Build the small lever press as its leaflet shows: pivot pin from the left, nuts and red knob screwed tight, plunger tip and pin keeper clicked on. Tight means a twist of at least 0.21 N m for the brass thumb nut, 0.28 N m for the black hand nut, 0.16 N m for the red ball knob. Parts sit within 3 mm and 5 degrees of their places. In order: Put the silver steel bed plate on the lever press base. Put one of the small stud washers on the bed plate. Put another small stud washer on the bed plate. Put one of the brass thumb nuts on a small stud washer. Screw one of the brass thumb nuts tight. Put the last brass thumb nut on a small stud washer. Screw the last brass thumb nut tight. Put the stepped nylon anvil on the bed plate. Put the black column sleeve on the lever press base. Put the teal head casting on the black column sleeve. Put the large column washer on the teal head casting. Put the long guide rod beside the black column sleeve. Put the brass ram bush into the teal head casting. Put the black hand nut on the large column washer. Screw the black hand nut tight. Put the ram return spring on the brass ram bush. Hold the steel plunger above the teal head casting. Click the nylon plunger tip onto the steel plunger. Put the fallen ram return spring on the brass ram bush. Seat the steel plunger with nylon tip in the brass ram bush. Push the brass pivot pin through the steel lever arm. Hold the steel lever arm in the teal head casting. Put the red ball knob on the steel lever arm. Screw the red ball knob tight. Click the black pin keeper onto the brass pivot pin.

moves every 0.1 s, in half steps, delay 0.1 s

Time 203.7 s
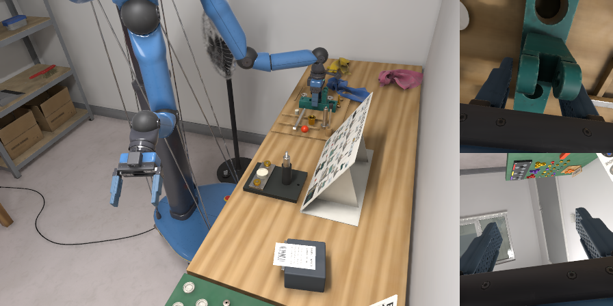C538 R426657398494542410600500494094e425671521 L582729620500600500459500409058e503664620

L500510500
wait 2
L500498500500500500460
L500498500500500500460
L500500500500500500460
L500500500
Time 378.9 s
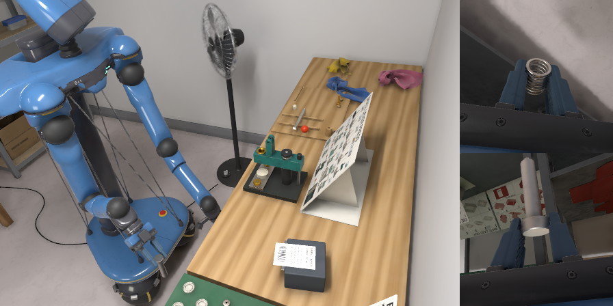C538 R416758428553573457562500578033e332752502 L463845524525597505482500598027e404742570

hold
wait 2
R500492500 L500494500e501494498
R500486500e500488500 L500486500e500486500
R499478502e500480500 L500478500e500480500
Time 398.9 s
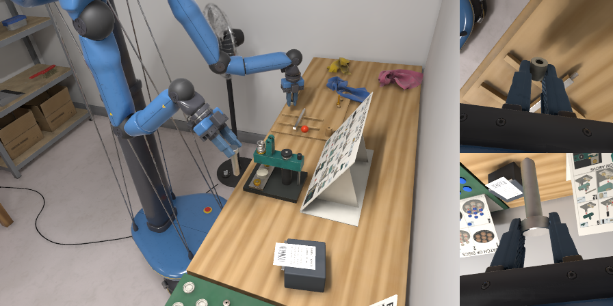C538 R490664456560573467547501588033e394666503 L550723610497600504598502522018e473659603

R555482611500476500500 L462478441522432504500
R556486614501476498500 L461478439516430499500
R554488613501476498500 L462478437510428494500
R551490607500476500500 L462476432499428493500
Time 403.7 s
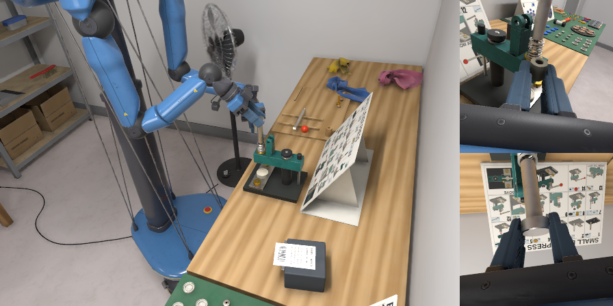C538 R511670499566575490516500599033e403665503 L507693521510512401400499490018e428665605

R498512499
R497518501
R497522501
R498522499
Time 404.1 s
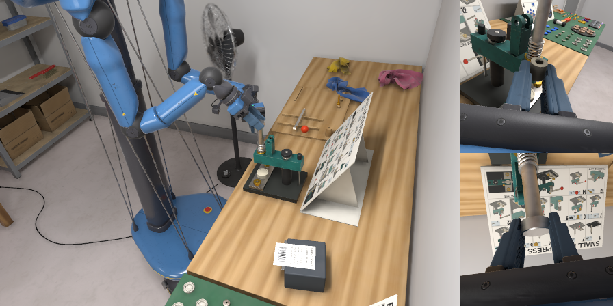C538 R511674499566575490516500599033e401666502 L507693521510512401400499490018e428665605

R500522500
R499518502
R497514501
R498510499
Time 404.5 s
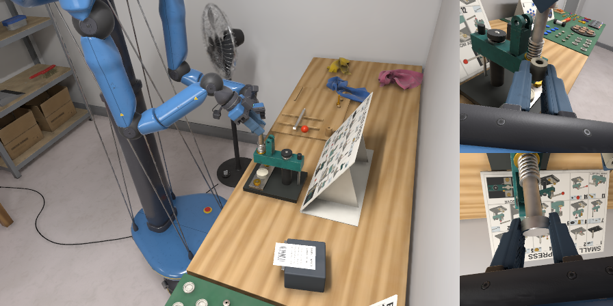C538 R511679499566575490516500599033e399666502 L507693521510512401400499490018e428665605

R500506500
R499502502
R499500502
hold
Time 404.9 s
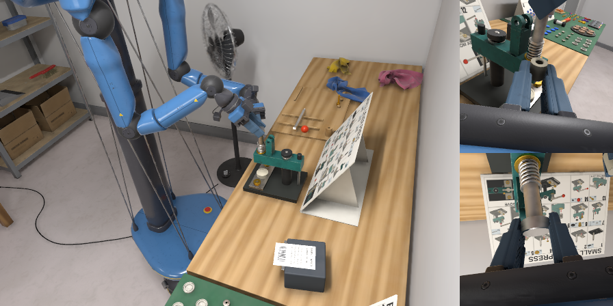C538 R511681499566575490516500599033e398666502 L507693521510512401400499490018e428665605

hold
R498516499
R498536499
R498548499
R498548499
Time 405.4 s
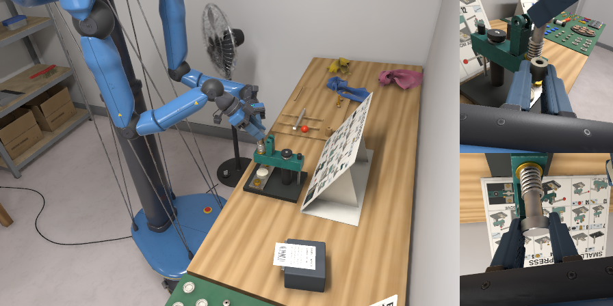C538 R511685499566575490516499599033e396666502 L507693521510512401400499490018e428665605

R500534500
R500518500
R497508501501500503500
hold
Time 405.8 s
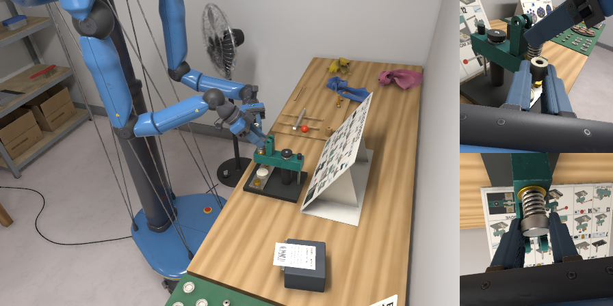C538 R511692499566574490516499599033e395666502 L507693521510512401400500490018e428665605

hold
L502516496
L503534490
L504558482
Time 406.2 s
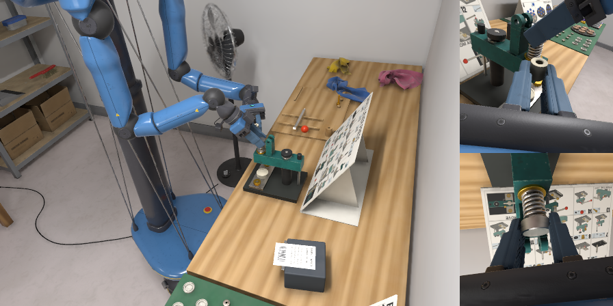C538 R511692499566575490516499599033e395666502 L507695521510512401400500490018e429665604

L503582475
L504590469
L505584462
L507564454
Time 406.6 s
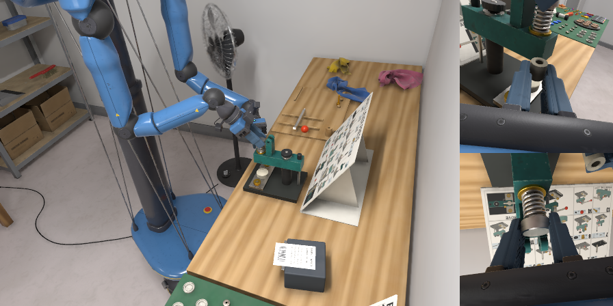C538 R511692499566575490516499599033e395666502 L508711516510511401400499490018e438666601

L507540450
L505520458
L503508470500500500500
L500504487
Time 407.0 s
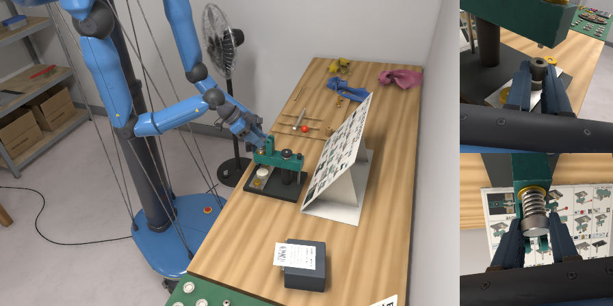C538 R511692499566575490516499599033e395666502 L509721506510512401400500490018e449665595

hold
L500500500
hold
hold
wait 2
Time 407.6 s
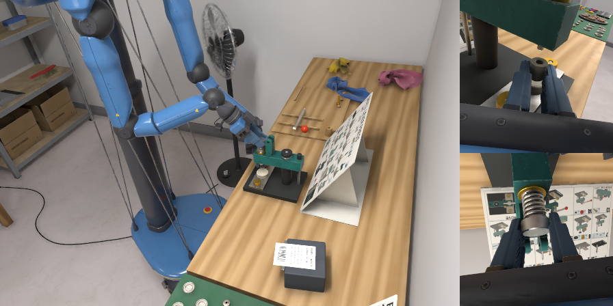C538 R511692499566575490516499599033e395666502 L509721504510511401400500490018e450665594

L503500499
hold
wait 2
L500500491
L501500480
